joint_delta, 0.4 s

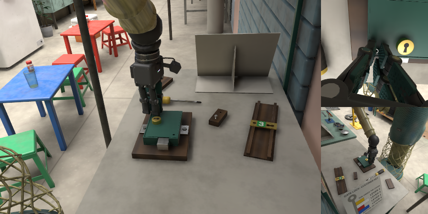R joints 116 22 50 112 -74 -55 -76, 650 -10 861, -1 0 -100, -48 -88 1, 8. Torso joints 612. Camera 638 -699 1276, 4 85 -52, 99 -10 -8

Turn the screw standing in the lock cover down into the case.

R532461454487546543970492
